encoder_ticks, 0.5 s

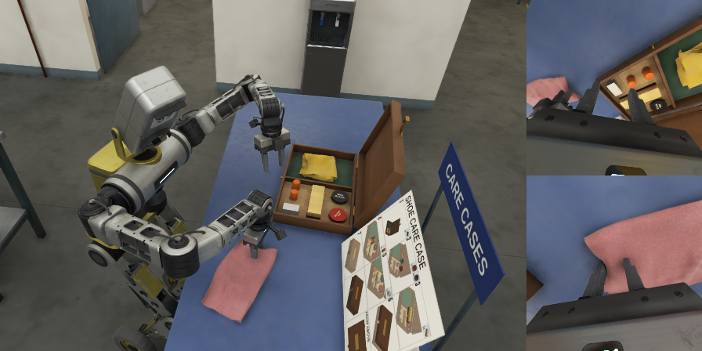R joints 100 12 -100 92 99 -83 -101, 418 8 13, 1 -2 -100, 0 -100 2, 33. L joints 122 67 -93 121 110 -95 22, 364 246 163, 16 -11 -98, 57 82 0, 50. Torso joints 280. Base. Camera 740 -721 1037, -29 69 -66, 91 42 3
3182,2181,908,3093,3172,1106,898,33,3431,2813,987,3425,3300,967,2293,50,280,0,0,2048

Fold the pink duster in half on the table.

3180,2213,906,3118,3167,1108,890,8,3431,2812,987,3424,3300,966,2293,50,280,0,0,2048
